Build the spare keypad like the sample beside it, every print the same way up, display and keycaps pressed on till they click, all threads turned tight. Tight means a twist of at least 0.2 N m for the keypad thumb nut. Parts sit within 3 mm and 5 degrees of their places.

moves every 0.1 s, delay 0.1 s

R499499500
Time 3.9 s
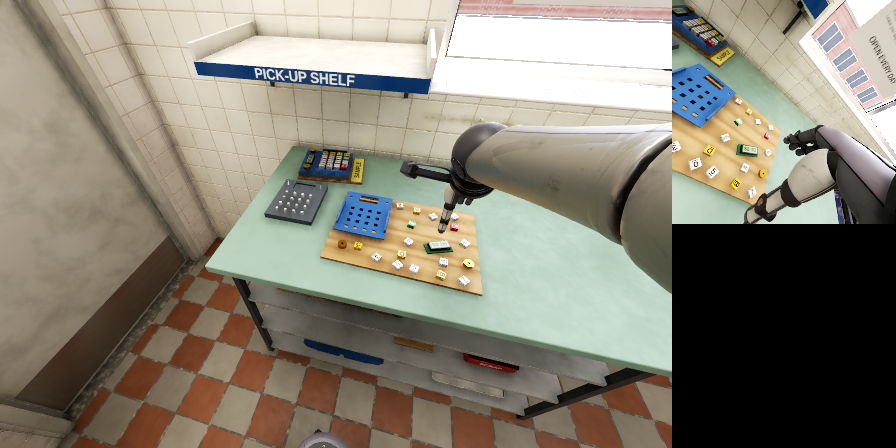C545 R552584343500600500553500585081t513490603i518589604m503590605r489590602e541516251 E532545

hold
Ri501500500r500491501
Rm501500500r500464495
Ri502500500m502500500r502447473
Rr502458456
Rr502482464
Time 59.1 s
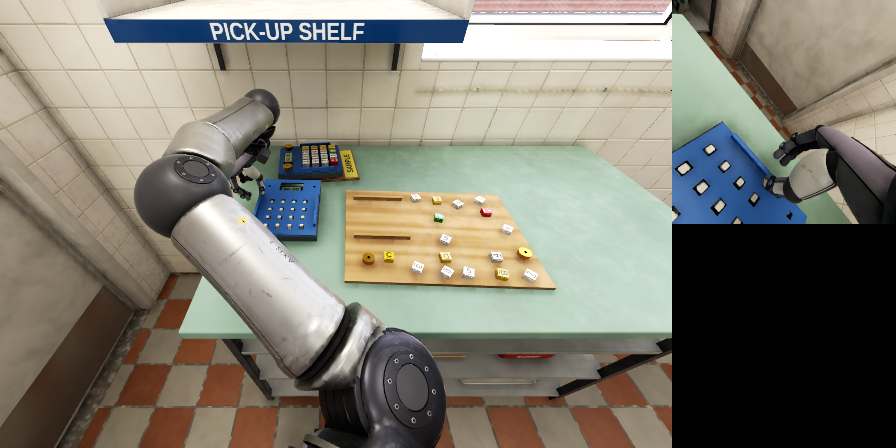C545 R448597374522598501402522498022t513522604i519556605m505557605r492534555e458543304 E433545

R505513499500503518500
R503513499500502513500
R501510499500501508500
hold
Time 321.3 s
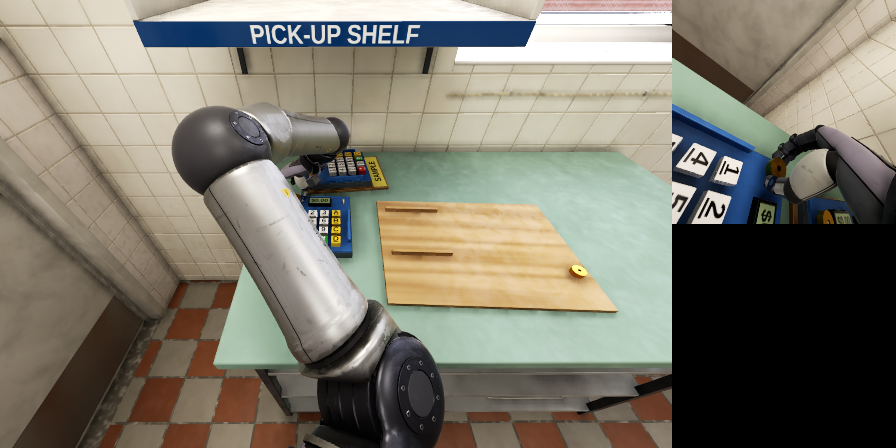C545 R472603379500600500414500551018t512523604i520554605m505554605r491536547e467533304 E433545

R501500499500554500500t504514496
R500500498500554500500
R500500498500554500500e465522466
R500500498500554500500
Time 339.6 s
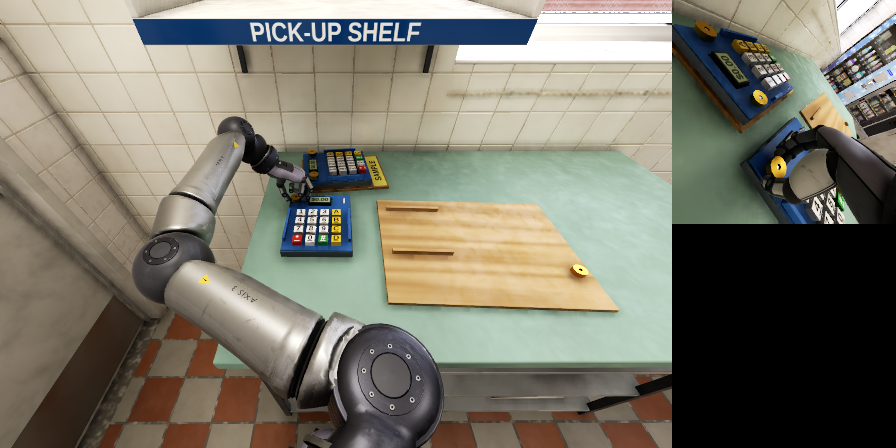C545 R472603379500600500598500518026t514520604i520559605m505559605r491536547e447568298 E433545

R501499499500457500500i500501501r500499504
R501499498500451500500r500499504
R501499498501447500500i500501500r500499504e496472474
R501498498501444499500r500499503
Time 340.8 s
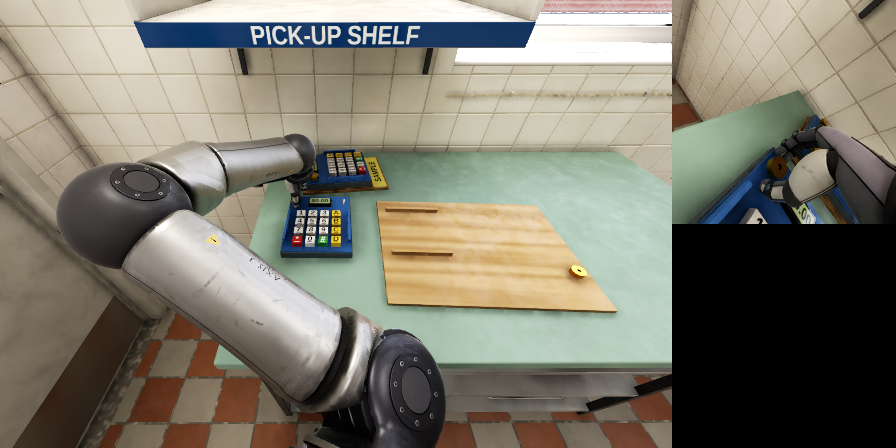C545 R472604379500600499474501597033t513516604i520562605m505562605r491534556e456536292 E433545

R500499499501440500500e539488539
R500499499501440500500
R500499499501441500500e534503539
R500499499500442500500
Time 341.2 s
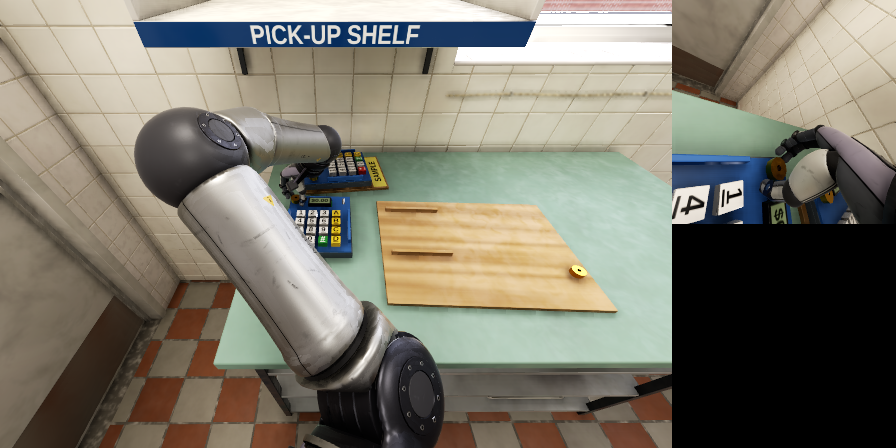C545 R472604379500600500422500562033t513516604i520562605m505562605r491534556e468531303 E433545

R501499499500443500500
R501499499500446500500e525516533
R501499499500451501500
R501499499500458500500
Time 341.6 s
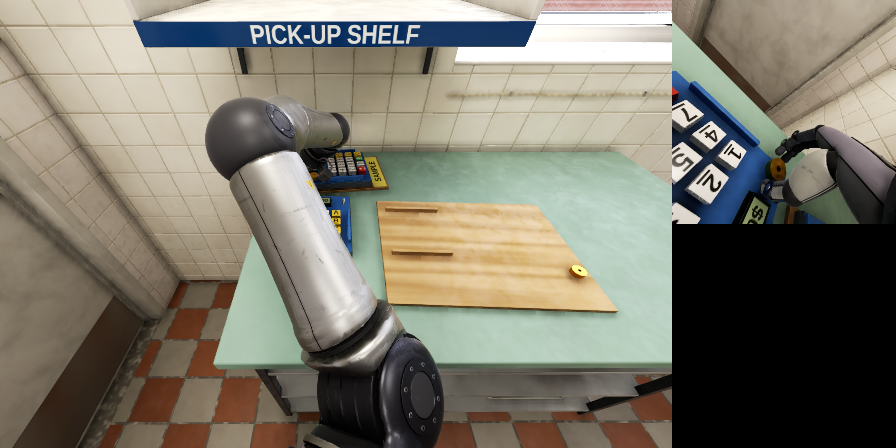C545 R472604379500600500400500506033t513516604i520562605m505562605r491534556e477533314 E433545

R501499499500464500500
R501499499500471500500e508516515
R501499499500477500500
R500499499500485500500
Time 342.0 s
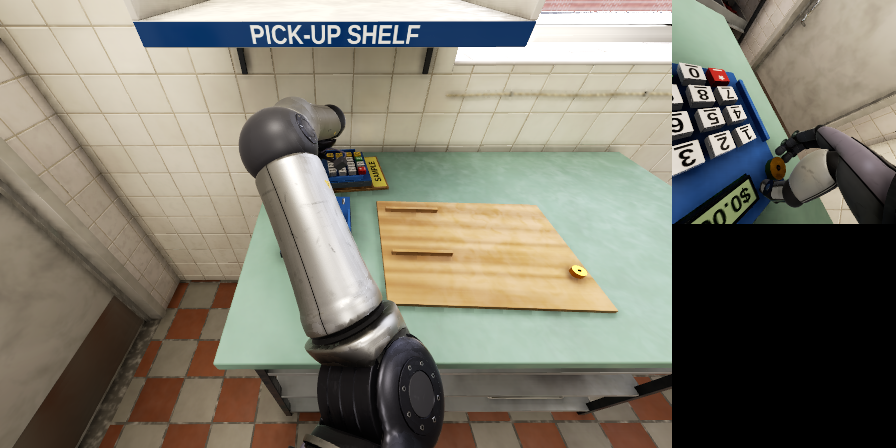C545 R472604379500600500408500461033t513516604i520562605m505562605r491534556e481539321 E433545

hold
hold
hold
hold
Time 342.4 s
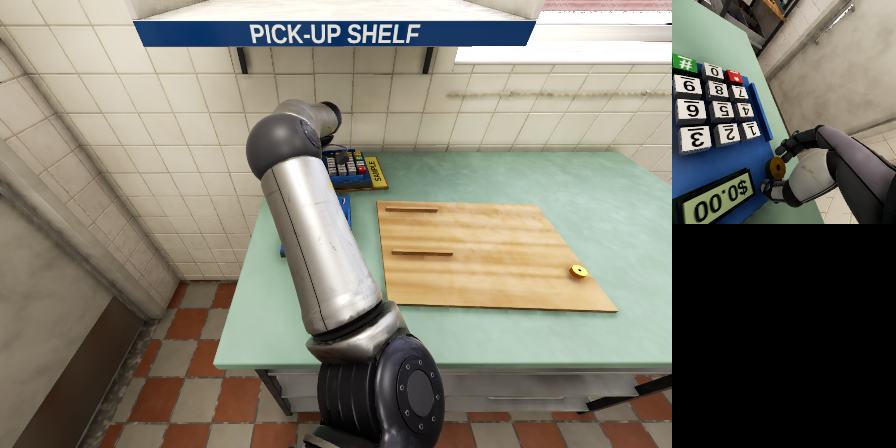C545 R472603379500600500412500452033t513516604i520562605m505562605r491534556e482540322 E433545

R500499499500502500500t500504500i500497500m500496500
R500499499500505500500t500505500i500496500m500495500
R500499499500509500500t500505500i500496500m500495500
R500499499500513500500t500504500i500496500m500495500
R500499499500518500500t500504500i500496500
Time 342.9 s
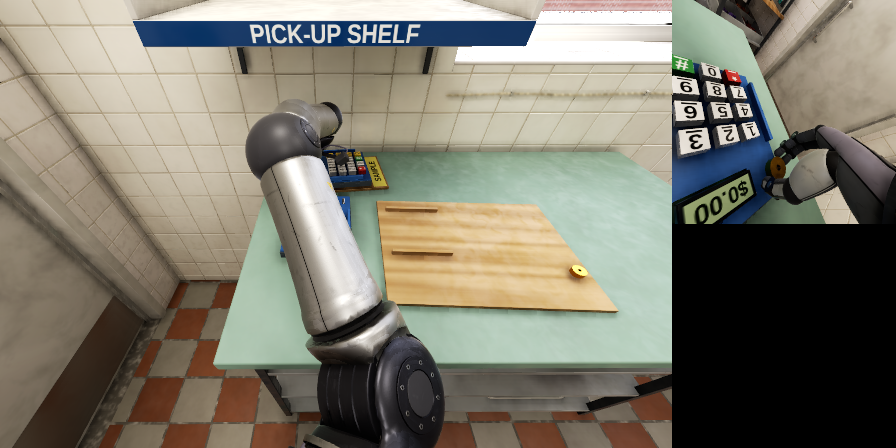C545 R472604379500600500410500456025t513521604i520559605m505558605r491534556e482540322 E433545

R500499499500523500500t500499500i500496500
R500499499500528500500t500505499i500499500m500498499r500500499e490488486
R500499499500533500500t501509497i500499499m500497498r500500497
R500499499500538500500t502512497i499498499m500496498
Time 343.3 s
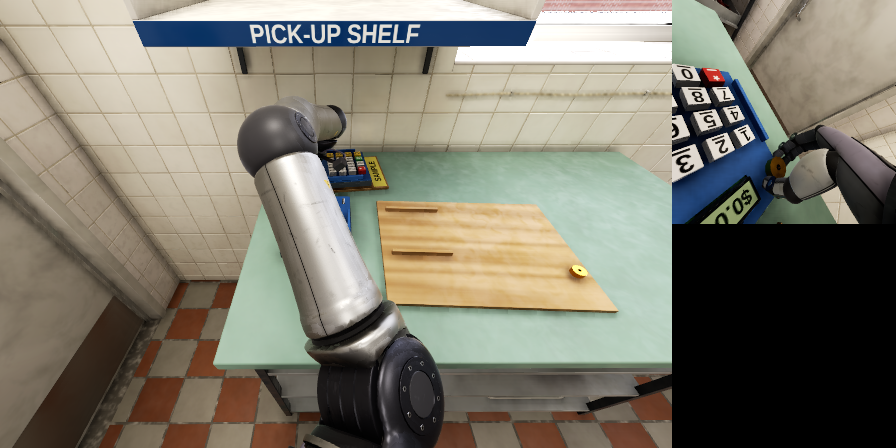C545 R472604379500600500402500480021t512522604i520555605m505555605r491534555e479536318 E433545

R500499498501543500500i499497499e482486476
R499498498501547500500t503512497i499496499m500495498r500500498
R499498498501550500500t503513496r500500498e474491469
R499498499500551500500t503514496i500495499m500494498r500500498
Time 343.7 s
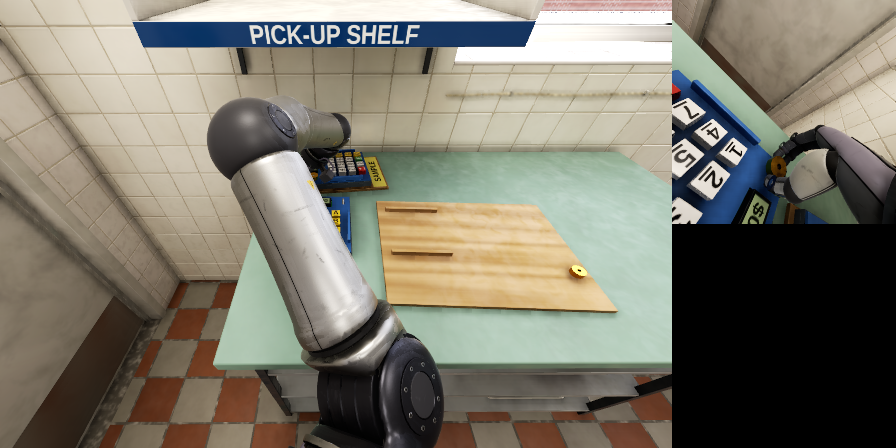C545 R472604379500600500402500519019t512523604i519555605m505554605r491534552e475532312 E433545

R499498499500552500500t503515496i500494499m499493498r500500498
R499498499500552500500t503514496r500500498e467503466
R499498498501552500500r500501498
R499499498501552500500e464514466
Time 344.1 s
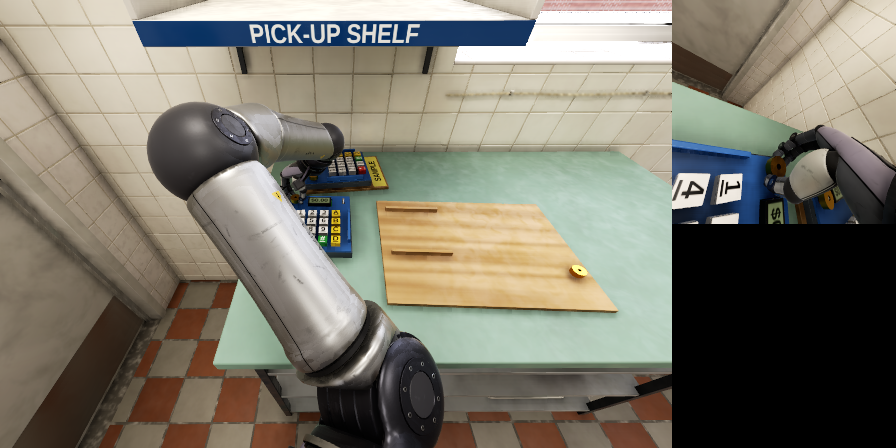C545 R472604379500600500426501567018t512523604i520554605m505554605r491534550e467530302 E433545

R499499499501552500500
R499499499501552500500r500501498e464527470
R499498499501552500500
R499499499501552500500e465543477
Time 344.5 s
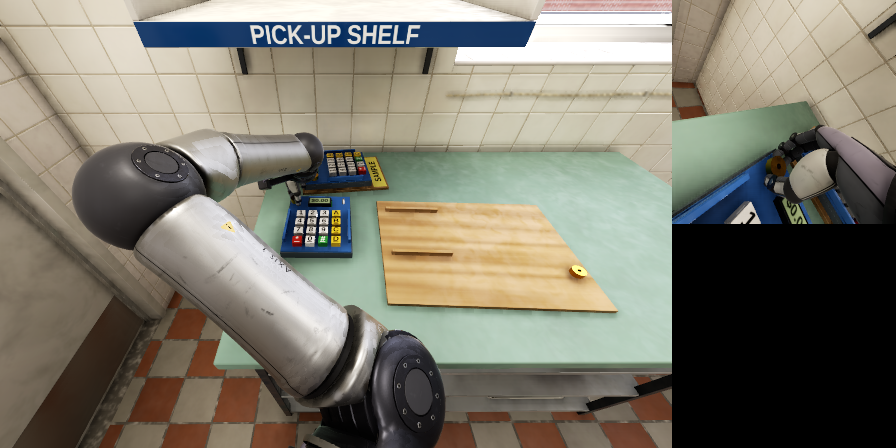C545 R472604379500600500472501596018t512524604i520555605m505554605r491535548e456535292 E433545

R499499499501552500500
R499499499501552500500
R499499499501552500500e479554496
R499498499501553500500
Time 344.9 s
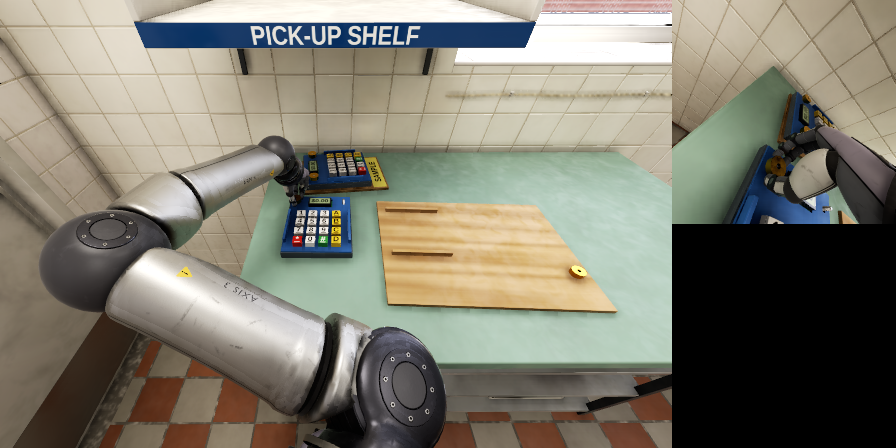C545 R472604379500600499527501596018t512524604i520555605m505554605r491536547e447549286 E433545

R499499499501553499500
R500498499500552499500e499536521
R500498499500549499500
R500499499500546500500
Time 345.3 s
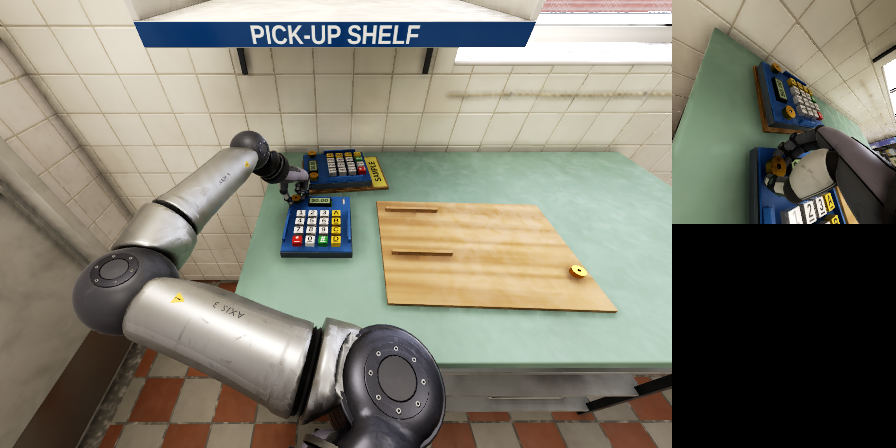C545 R472604379500600500573500568018t512524604i520555605m505554605r491536547e443563288 E433545

R500498499501541500500
R500498499501536500500
R500498499500531500500e511506526
R500498499500526500500i498493498
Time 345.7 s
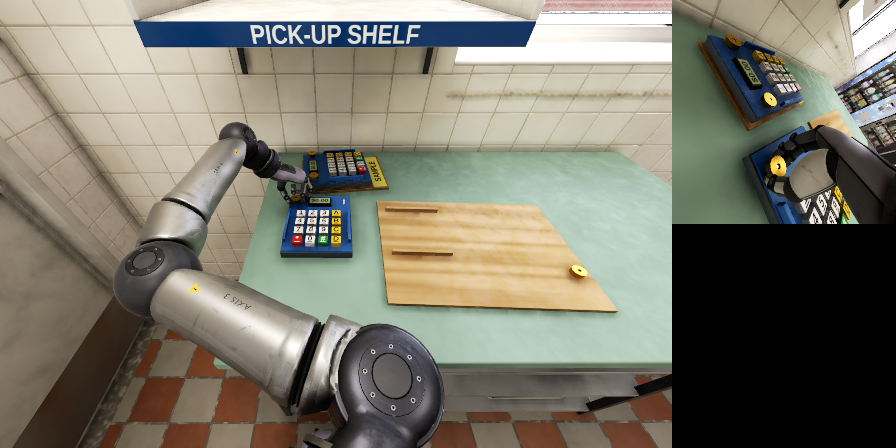C545 R472604379500600500596500529018t512524604i520555605m505554605r491536547e445567295 E433545

R500499499500520500500
R500498499500513500500
hold
hold
